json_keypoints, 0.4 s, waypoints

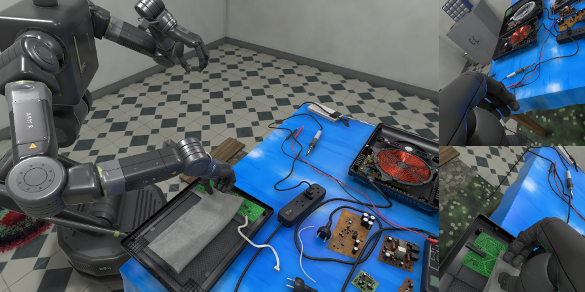R 470 -335 34, -3 -3 -100, 70 71 -4, 15, tips 15 32 124, 21 61 125, 4 61 126, -12 61 122, -28 64 109. L 435 -22 280, 16 -7 -99, -93 33 -17, 28, tips 15 -25 124, 21 -68 125, 4 -68 125, -12 -69 122, -28 -71 109. Camera 428 -914 667, 8 77 -63, 99 -10 0
{"right": {"points": [473.8, -331.4, 153.4, 458.0, -347.2, 34.3, 482.3, -322.7, 32.8], "thumb": [15.2, 31.6, 124.2], "index": [20.8, 60.9, 125.3], "middle": [4.1, 61.5, 125.6], "ring": [-12.3, 61.0, 122.0], "little": [-27.7, 63.6, 109.1]}, "left": {"points": [416.2, -14.6, 398.5, 412.7, -14.4, 276.1, 457.6, -30.4, 284.4], "thumb": [15.1, -24.9, 124.2], "index": [21.3, -68.1, 125.3], "middle": [3.9, -68.5, 124.9], "ring": [-12.5, -68.9, 121.9], "little": [-27.9, -70.5, 109.0]}}

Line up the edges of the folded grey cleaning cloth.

{"right": {"points": [471.5, -334.0, 153.4, 460.2, -345.3, 34.0, 475.8, -329.6, 33.1], "thumb": [15.3, 37.0, 124.2], "index": [20.8, 53.4, 125.5], "middle": [4.1, 52.0, 124.8], "ring": [-12.4, 51.8, 121.2], "little": [-27.9, 55.8, 109.1]}, "left": {"points": [415.9, -14.6, 398.6, 412.4, -14.4, 276.3, 457.3, -30.5, 284.5], "thumb": [15.3, -24.6, 124.2], "middle": [3.9, -69.4, 124.9], "ring": [-12.4, -68.4, 121.8], "little": [-28.2, -70.4, 109.8]}}
